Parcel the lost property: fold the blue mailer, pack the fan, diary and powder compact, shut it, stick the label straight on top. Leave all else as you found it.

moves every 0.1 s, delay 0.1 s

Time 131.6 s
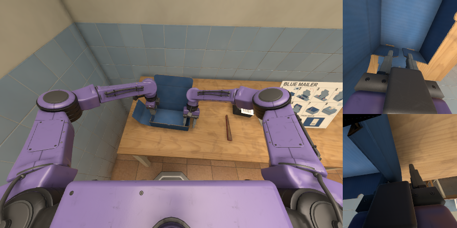C557 R525669335494591458599501487050e579574308 L468656357499600501487501401039e408574306 E500557

hold
R502502501500500500500
R501503501
R502506501
R502510500500499499495
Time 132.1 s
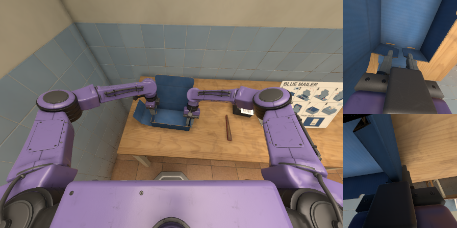C557 R526669334494591458599501487015e579574308 L468656357499600501487501401040e408574306 E500557

R503514500 L499508500
R503517500
R502518500499500500500
R502518500
R502518499
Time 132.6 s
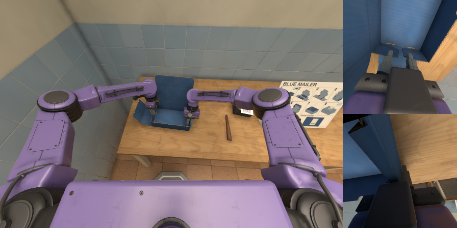C557 R526670336495592460599500487014e579574308 L468656358500600501487501401040e408574307 E500557

hold
hold
hold
hold
L499508500499500500500
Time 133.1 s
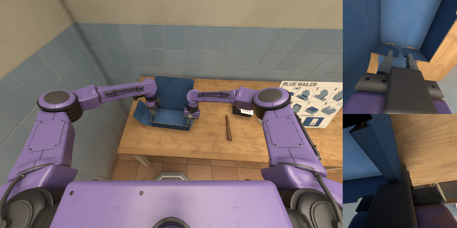C557 R526671336495593463599500488013e579574309 L468656358500600501487501401040e408574307 E500557

hold
hold
hold
R501513497494501500510
R501513497494501500507
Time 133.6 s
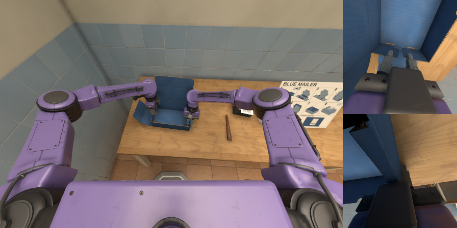C557 R526671336495593463599500487013e579574308 L468656358500600501487501401040e408574307 E500557

hold
hold
R502511497 L499505500498498500500
L499490496495485497500
L497475491491470494500e486487495
